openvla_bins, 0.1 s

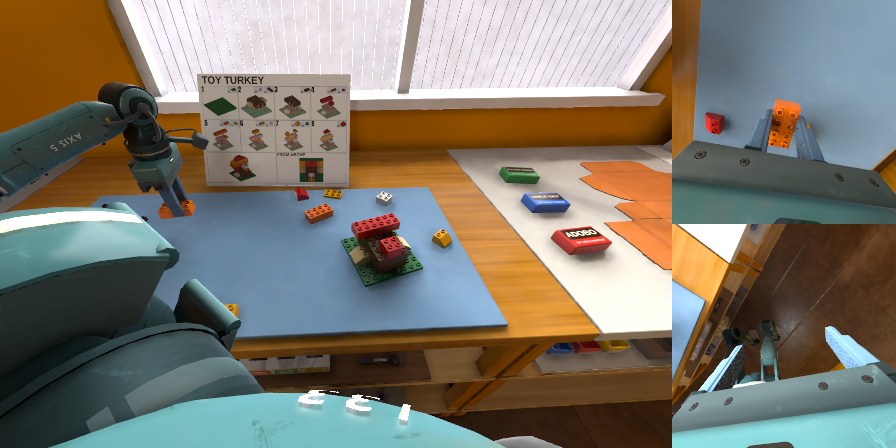R 454 97 59, 0 75 66, 79 40 -46, 110. L -343 -40 556, -1 75 66, 20 65 -74, 30. Base. Head 38 41. Camera 413, 0 -75 -66

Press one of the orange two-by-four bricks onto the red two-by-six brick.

128 128 128 128 128 128 255 150 128 124 128 126 127 0 128 128 128 128 128
